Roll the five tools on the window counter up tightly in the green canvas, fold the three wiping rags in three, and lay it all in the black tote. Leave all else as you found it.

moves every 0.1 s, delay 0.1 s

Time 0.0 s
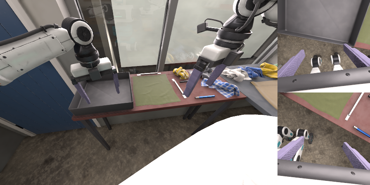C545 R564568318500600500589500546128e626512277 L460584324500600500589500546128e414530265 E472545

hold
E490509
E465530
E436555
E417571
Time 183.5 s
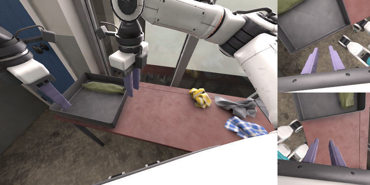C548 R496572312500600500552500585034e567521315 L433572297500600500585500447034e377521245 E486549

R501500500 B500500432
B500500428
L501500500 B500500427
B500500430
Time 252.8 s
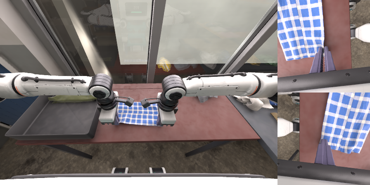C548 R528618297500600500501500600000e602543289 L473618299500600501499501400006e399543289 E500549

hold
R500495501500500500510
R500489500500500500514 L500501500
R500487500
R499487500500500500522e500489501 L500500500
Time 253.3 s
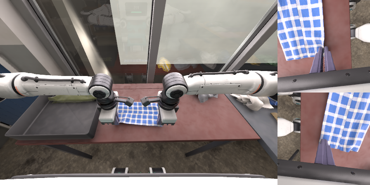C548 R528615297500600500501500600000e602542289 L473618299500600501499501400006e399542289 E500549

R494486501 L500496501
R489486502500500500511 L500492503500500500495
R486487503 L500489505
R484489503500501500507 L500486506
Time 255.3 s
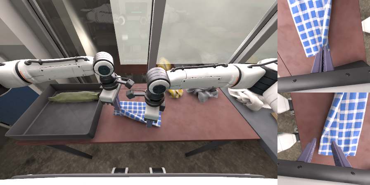C548 R515614299500600500521500598050e590540295 L474609315500600500483500401002e402538292 E500549

R499508499500501500500 L500503507
hold
hold
L500500500499500500500
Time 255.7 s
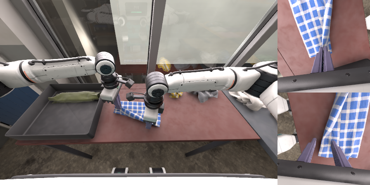C548 R515616299500600500523500597050e589542295 L474610318500600501480501402002e403539292 E500549

hold
hold
R497503501500502500496
R495505502500504500490
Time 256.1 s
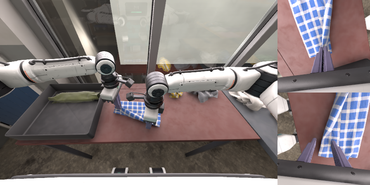C548 R515616299500600500523500597050e589542295 L474610318500600500480500402002e403539292 E500549

R496504502500503500500
R498502502500502501492
R499501502
R499500503500501500494
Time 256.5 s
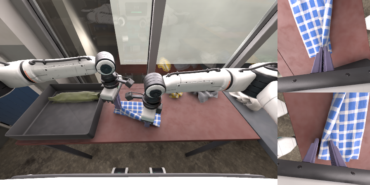C548 R513618299500600500527500596034e588543296 L474610318500600500480500402002e403539292 E500549

R499500504500501500500
R499499503500501500494
R499499503500502500500
R499499503500501500496
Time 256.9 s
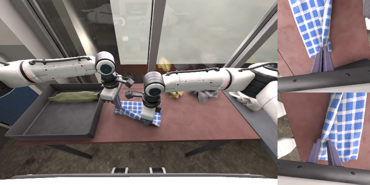C548 R513618301500600500529500596022e588544296 L474610318500600500480500402002e403539292 E500549

R500498502
R500498502500500500495
R500498502
R500498502500500500494
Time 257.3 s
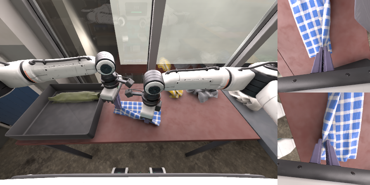C548 R513617302500600500530500595013e587543296 L474610318500600500480500402002e403539292 E500549

R500498502500500500494
R500499502
hold
hold
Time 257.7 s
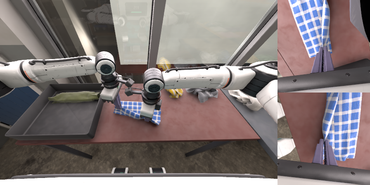C548 R513616303500600500530500595005e587543296 L474610318500600500480500402002e403539292 E500549

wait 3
R500495502497498501500 L500500500498499501500
R501490505493495502500 L500500500495499501500e505496503
R502489507491494502495 L500500501494499501500
R502491507491494502500 L499499502494499501500
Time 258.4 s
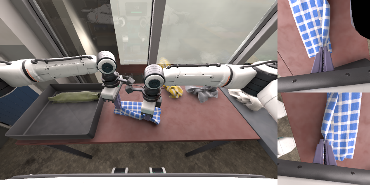C548 R513614304499600495526505596004e588542296 L474610318499600496481496402002e405539293 E500549

R501493506491494502500 L499500502494499501500
R501496506491494502500 L500500502493498501500
R501499508490495502500 L499501503491498502500
R501500508489495501500 L499502503488498502500
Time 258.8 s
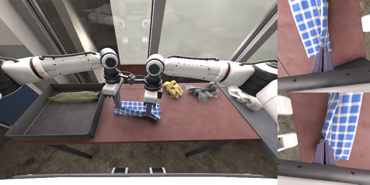C548 R514611307497598481517520597002e587543296 L474610319498599486484486402002e408539295 E500549

R501501509488495501500 L500503504487498501500
R501502509488496501500 L500503504487498501500
R501503509488496501500 L500504504487498502500
R501503508489496501500 L500504504487498502500
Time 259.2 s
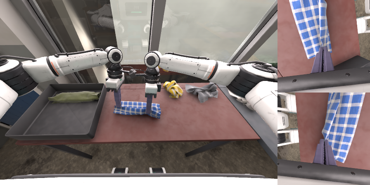C548 R514611310497593463510538592002e581546298 L473611320496595468487467406002e416541297 E500549

R501504506490497501500 L500504502488498502500
R501504504491499501500 L499504502489499501500
R501504504492500500500 L499504502490500501500
R500504504492500500500 L500504502490499502500
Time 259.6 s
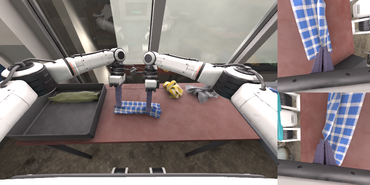C548 R515613313497585448505552585002e573549299 L473613321495587450491450414002e427545300 E500549

R500505503491500500500 L500504502490499502500
R500505501492500500500 L500504501491500501500
R500503500495500500500 L500503500494500501500
hold
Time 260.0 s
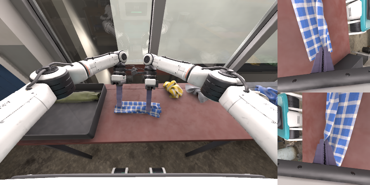C548 R515615314496578437505563577002e564552299 L473615322494578437492437423002e440549301 E500549

hold
hold
hold
R500500506500497500500 L500500502501499500500
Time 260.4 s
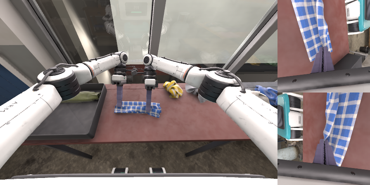C548 R515615314496577436505564577002e563552299 L473615322493577436493436424002e442549301 E500549

R500500511500495500500 L500501503
R500500511500494500500 L499501504501499499500
R501500510500494500500 L500501503
R501499507500494500500 L500500502502500500500
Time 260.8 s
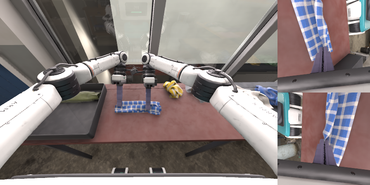C548 R515615318500577436500564577002e555551299 L473615323495577437493437423002e442549301 E500549

R500500504501494500510 L500501501502500500510
R500500502500496500506 L500500501501499500507
L500500500
hold
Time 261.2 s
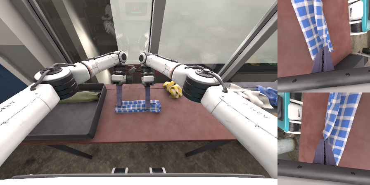C548 R515615320504576436494564576006e547550298 L473615324495579439494439421002e441549301 E500549

hold
hold
hold
hold
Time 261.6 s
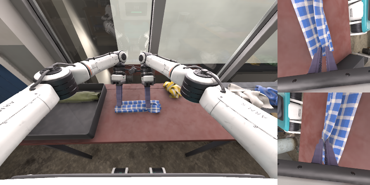C548 R515615320505576436494565576007e546550298 L473615324495579439494439421012e440549301 E500549

R500500500500500500507 L500500500500500500506
hold
hold
hold
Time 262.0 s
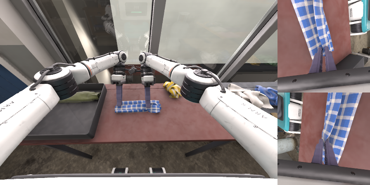C548 R515615320505576436494565576007e547550298 L473615324495579439494438421014e440549301 E500549

hold
hold
R500500500501500500500 L500500500501500500500
R500499502506501500500 L500499502505500500500
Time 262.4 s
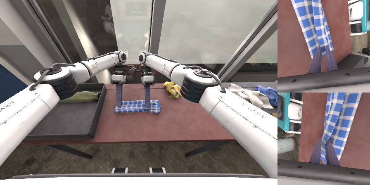C548 R515615320505576436494564576014e546550298 L473615324495579439494439421014e440549301 E500549

R501497505512501500500e541489507 L500497504510500499500
R501495505515502501500e544485505 L500495505514500499500e466485500
R501493505515503502500 L500493505515500499500
R503492504515503501500 L500492503514500499500
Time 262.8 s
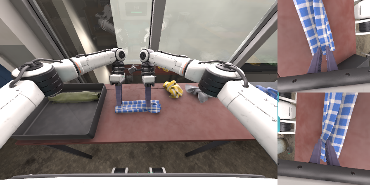C548 R515613322503587451496550587014e561546300 L473614326496588453493453412014e430545300 E500549

R504492501515504501500 L501492501514499499500
R506492500516504500500 L501492500515499499500
R509492500516504500500 L502491500515499499500
R512491500515504500500 L502491500515499499500
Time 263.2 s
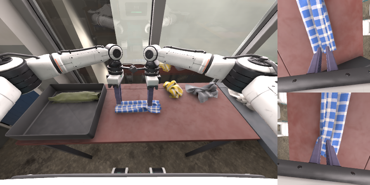C548 R518610323501596473501527596014e577541299 L474610326498597474494474404014e417540298 E500549

R514490499515504501500 L503490500514500499500
R509493499510503501500 L502492500510500499500
R504497499504501500500
hold
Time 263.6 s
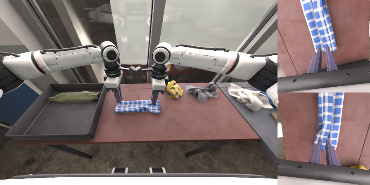C548 R522606323499600492506508599014e590537295 L474607326499600492494492401014e409536296 E500549

hold
R503504493504498500500 L505503486504498500500
R505507487509496500500e515496494 L508506474509496500500e488497494
R505508487511496499500 L507507476512496500500
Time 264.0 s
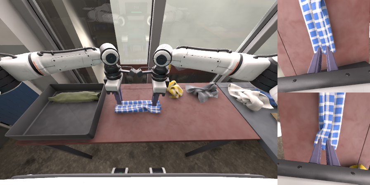C548 R523608320500600496504504600014e592537294 L476608322500600496496496400014e408536295 E500549

R503509491511496500500 L505508484511496500500
R502512495506497500500 L503512492506497500500
R501514498 L501514497
R500515500 L500515500
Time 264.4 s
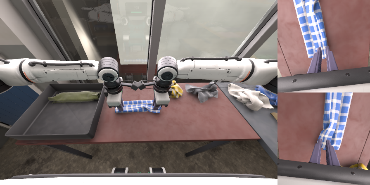C548 R524612317500600509499491600014e597537292 L478612316500600509501510400014e405536293 E500549

R500513500500500500500 L500513501
R500510500 L500510500
R500507500 L500507499
R500505500 L500505500
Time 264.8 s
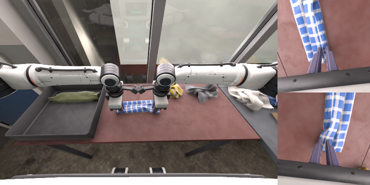C548 R524617317500600509499491600014e596540292 L478617316500600509501509400014e405539293 E500549

R500503500 L499504500
R500503500 L499503500
L500503500
R500502500 L500503500
